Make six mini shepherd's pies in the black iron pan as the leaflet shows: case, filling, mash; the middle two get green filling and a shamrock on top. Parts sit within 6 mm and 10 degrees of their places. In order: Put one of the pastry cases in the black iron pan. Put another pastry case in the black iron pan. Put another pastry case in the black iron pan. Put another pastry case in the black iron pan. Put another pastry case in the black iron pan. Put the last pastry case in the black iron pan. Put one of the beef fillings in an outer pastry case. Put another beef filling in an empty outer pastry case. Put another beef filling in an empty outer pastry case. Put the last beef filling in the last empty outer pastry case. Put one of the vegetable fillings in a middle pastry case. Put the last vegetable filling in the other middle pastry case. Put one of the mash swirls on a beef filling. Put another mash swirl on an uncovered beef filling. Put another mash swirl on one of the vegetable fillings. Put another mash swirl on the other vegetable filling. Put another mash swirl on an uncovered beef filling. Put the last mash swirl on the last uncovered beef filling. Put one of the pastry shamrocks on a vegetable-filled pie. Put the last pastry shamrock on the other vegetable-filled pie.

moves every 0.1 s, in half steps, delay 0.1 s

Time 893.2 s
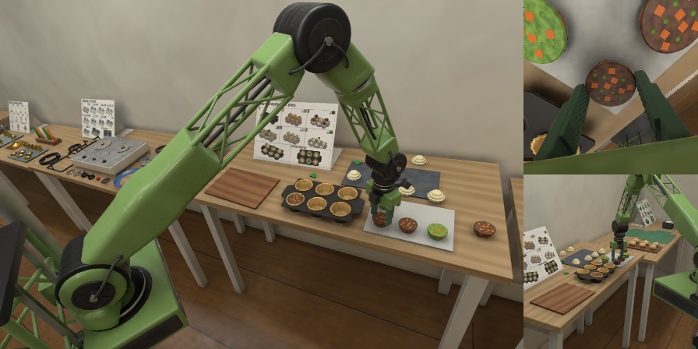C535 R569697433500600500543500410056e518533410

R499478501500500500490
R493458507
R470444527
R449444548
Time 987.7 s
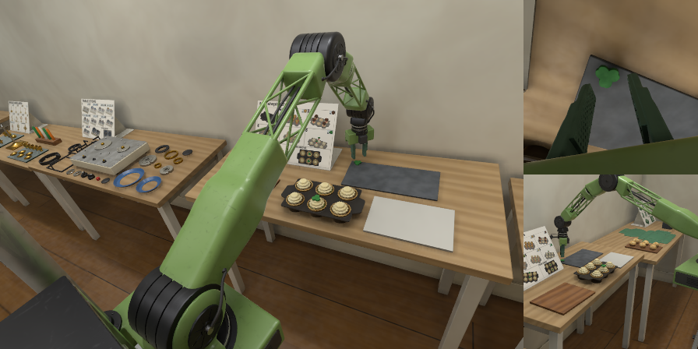C535 R575697528500600500599500517043e527557456

R496536500500502500500
R498528501
R500520500
R500516500
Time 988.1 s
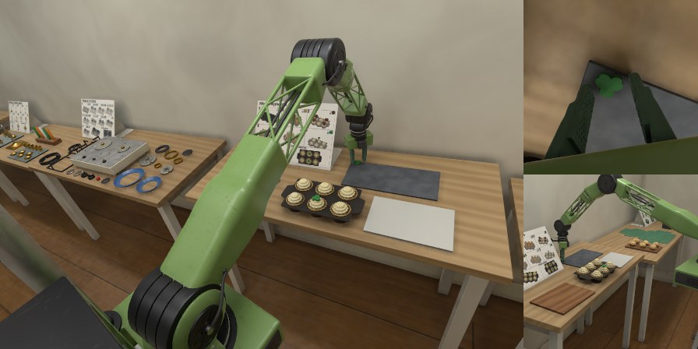C535 R574703528500600500599500516043e527561457

hold
R500500500
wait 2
R500500500500500500479
hold
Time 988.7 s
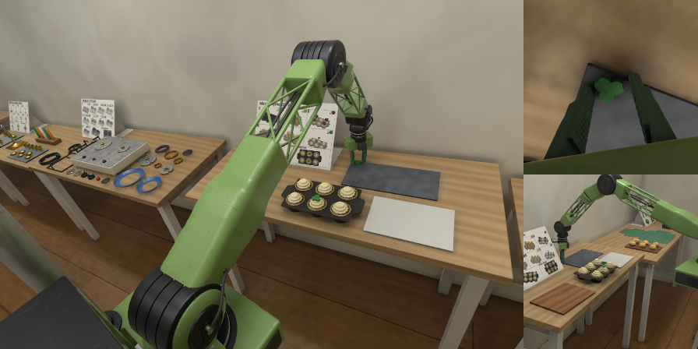C535 R574704528500600500599500516043e527562458

hold
hold
hold
hold
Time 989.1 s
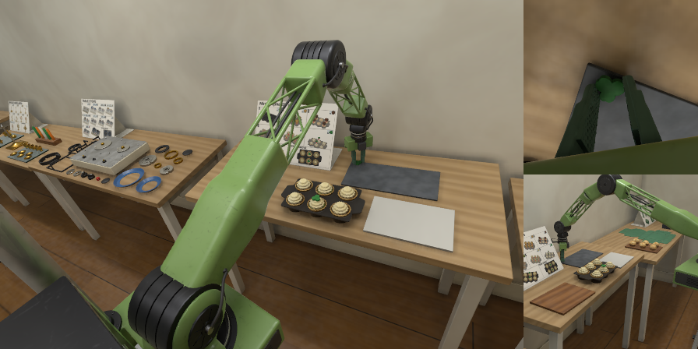C535 R574704528500600500599500516029e527562458

R497490499500502500490
R497472499500506500500
R491452491500516500500
R479442477500526500500
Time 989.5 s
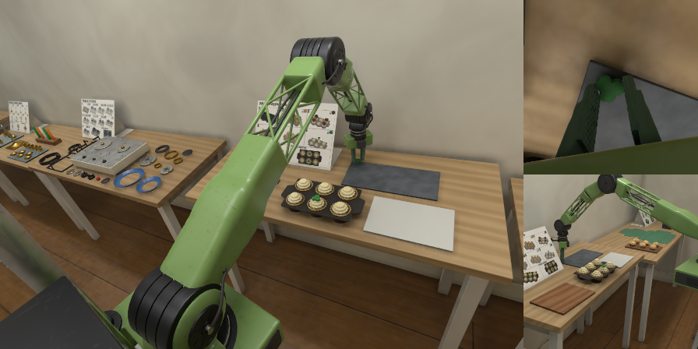C535 R573699527500600500600500510029e526557456

R466442464500532500500
R456450453500536500500
R451462448498536501500
R450468447498536501500
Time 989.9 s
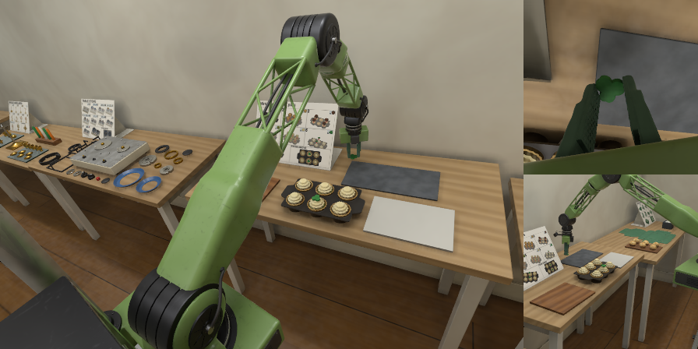C535 R564688518500600500599500484029e521541451

R448472446498536501500
R447476444500536500500
R446478442500534500500
R446480442498534501500
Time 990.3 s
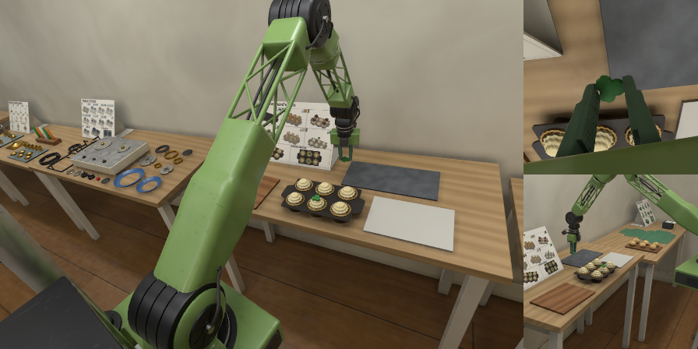C535 R553683506501600500591499459029e515528446

R446482442499536503500
R444486443499536503500
R444488443500536500500
R443494441500534500500
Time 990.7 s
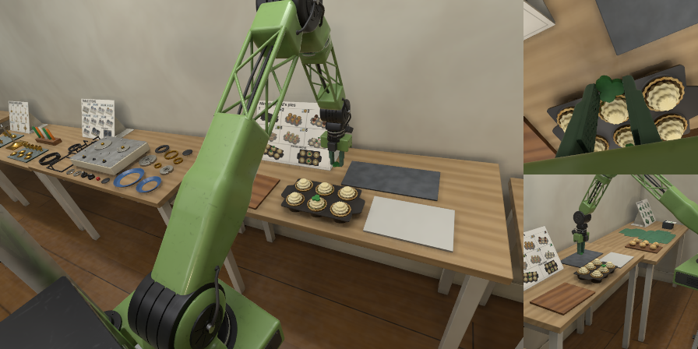C535 R541679493500600500577500436029e510518441

R446500442498534501500
R448512441498536501500
R456524453498532501500
R471534470500526500500
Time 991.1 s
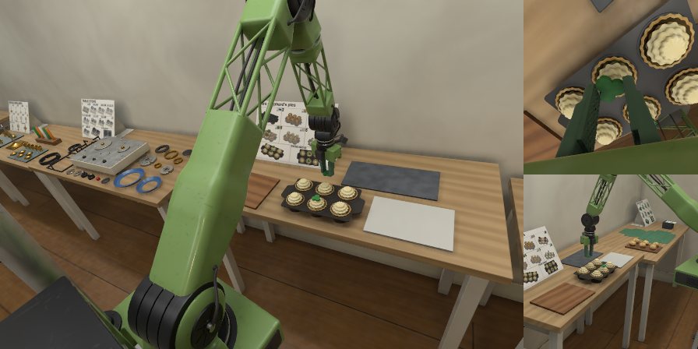C535 R530682481500600500558500419029e506513440

R486532487500518500500
R495518496
hold
R500500500500500500500
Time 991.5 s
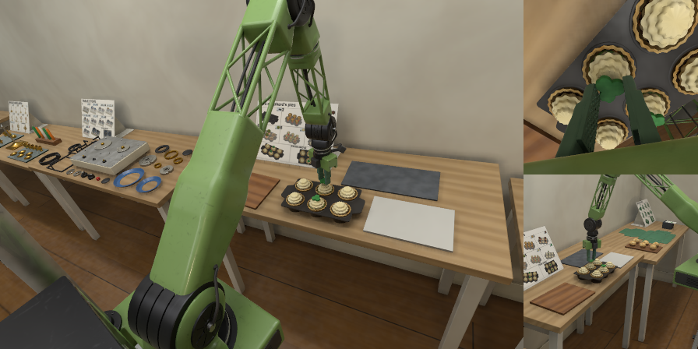C535 R528686480500600500552500414029e506516441

hold
R500504500
R501512502500498500500
R501518502
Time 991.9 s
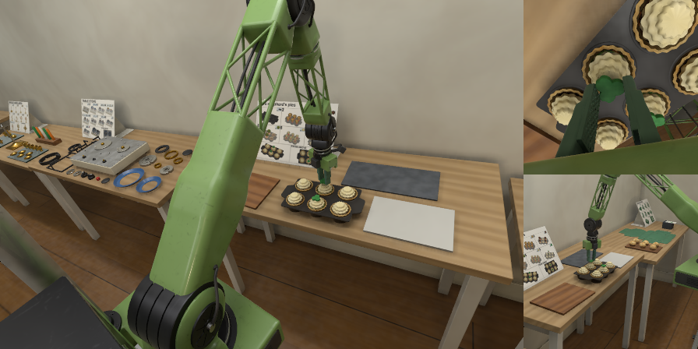C535 R529687480500600500552500415029e507517442

R500516500
R500508500
hold
hold
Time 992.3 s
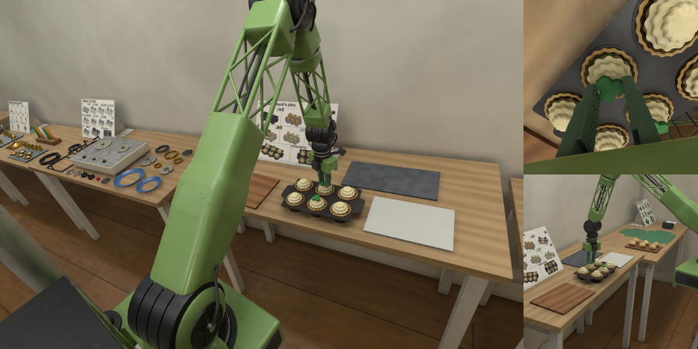C535 R529689480500600500552500415029e507518443

R499500498
hold
R500500500500500500540
R500500500500500500540
R500500500500500500540
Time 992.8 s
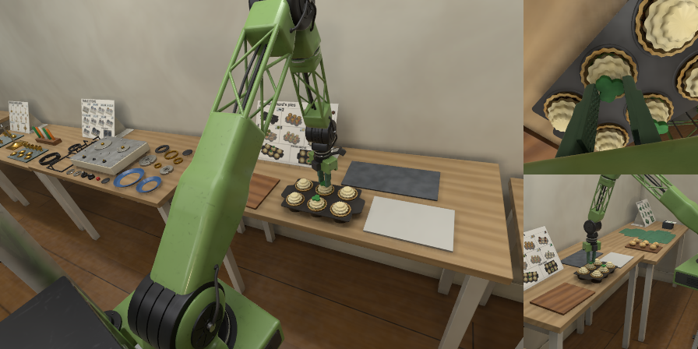C535 R529689480500600500552500415036e507518443

R500500500500500500540
R500500500500500500540
R500500500500500500534
hold
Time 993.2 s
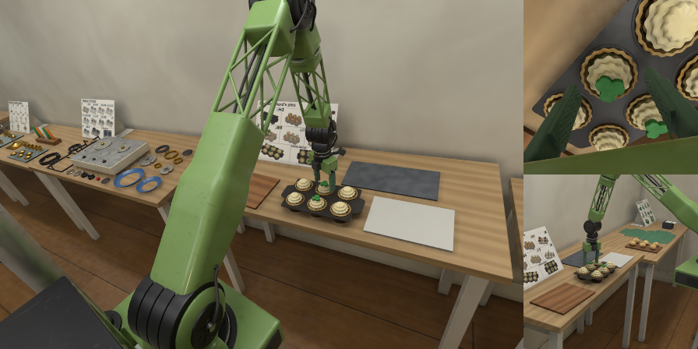C535 R529689480500600500552500415092e507518443

hold
hold
R500498500
R498484501
R498462501
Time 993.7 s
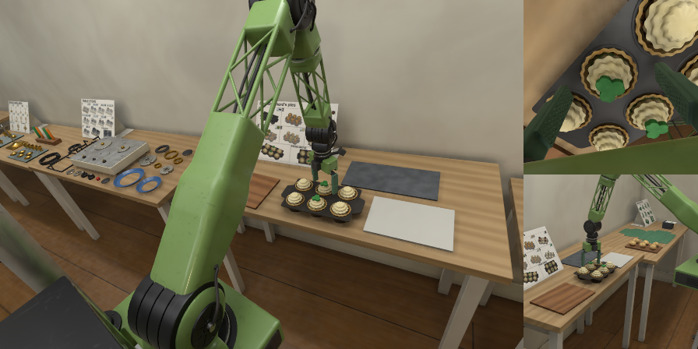C535 R529689480500600500552500415104e507517443

R492440493
R479428481
R459428467
R441440454
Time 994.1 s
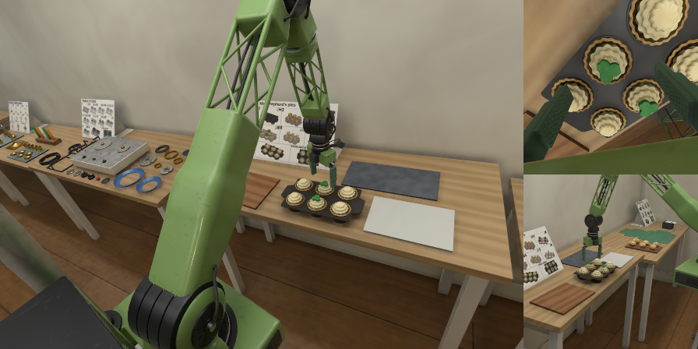C535 R525676477500600500552500415104e501505435

R433450447
R431454443
R430454441
R430456441
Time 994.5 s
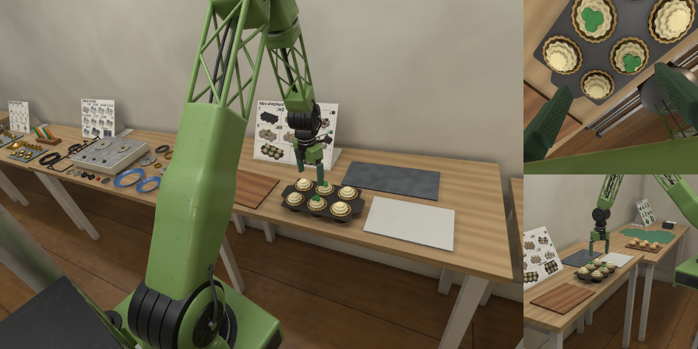C535 R511665466501600500552500415104e490493426

R435460448
R445466458
R465478471
R485490488
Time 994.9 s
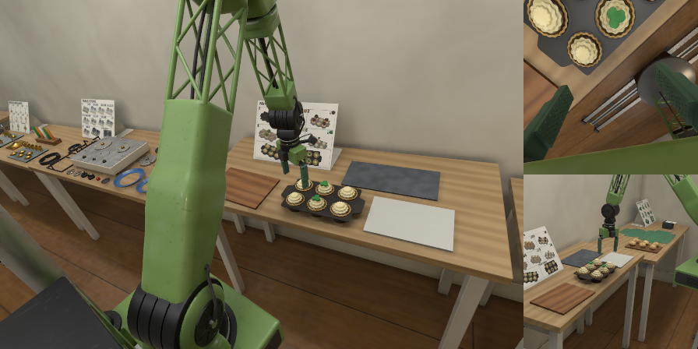C535 R498657455501600500552500415104e481484419

R496498497
hold
hold
hold
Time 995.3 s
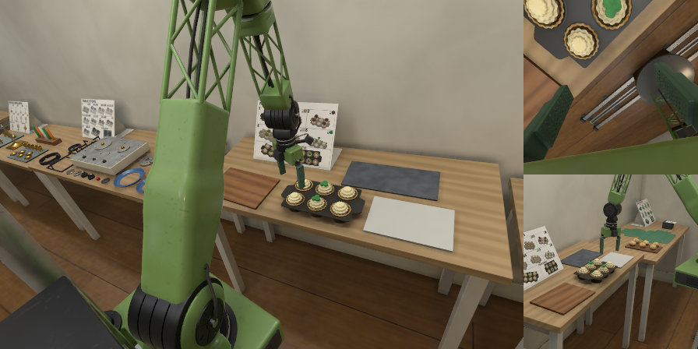C535 R497656454500600500552500415104e481484419

hold
hold
hold
hold
